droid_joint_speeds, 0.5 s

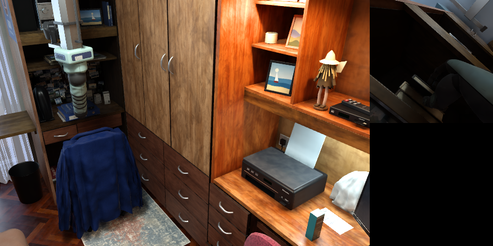R joints 27 26 111 -13 -15 4, 620 -224 541, 95 -28 -10, 12 7 99, 31, tips 15 23 125, 22 69 126, 5 68 126, -13 69 122, -33 69 109. Torso joints 305. Base. Camera -1758 1056 1146, 57 -70 -43, -77 -63 0

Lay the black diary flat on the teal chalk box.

[0.00, 0.00, -0.04, 0.01, 0.06, -0.01, 0.69, 0.000, 0.000, 0.000, 0.000, 0.000, 0.000, 0.000, 0.000, 0.000, 0.000, 0.000, 0.000, 0.000, 0.000, 0.000, 0.000, 0.000, 0.000, 0.000]
